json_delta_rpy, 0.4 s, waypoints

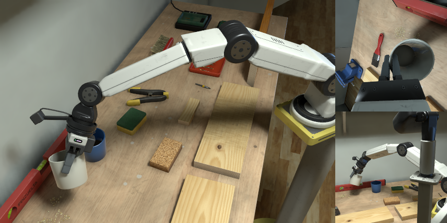R 816 -85 177, 54 29 -79, -12 -90 -41, 5. Camera 820 470 805, -33 -67 -67, -90 44 0

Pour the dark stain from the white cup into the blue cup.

{"arm": {"position": {"x": 12.3, "y": 17.0, "z": -52.9}, "rotation": {"roll": -17.5, "pitch": 2.3, "yaw": 2.4}, "grip": 0.00}}
